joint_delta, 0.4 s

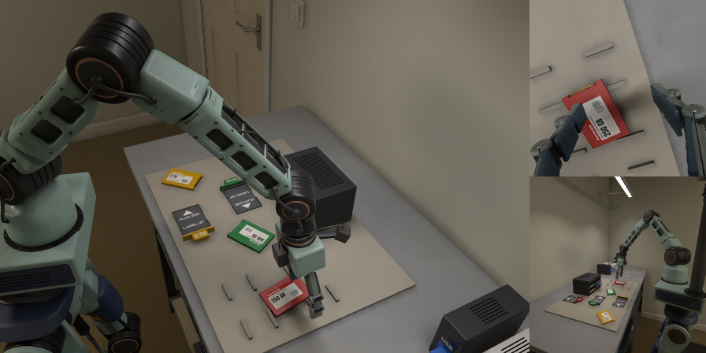R joints 34 40 17 101 -11 34 -22, 539 -167 70, 13 4 -99, 18 -98 -1, 90. Torso joints 442. Base. Camera 341 -728 846, 15 77 -62, 98 -19 1

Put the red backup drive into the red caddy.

R490490499522487492494500 B500500500
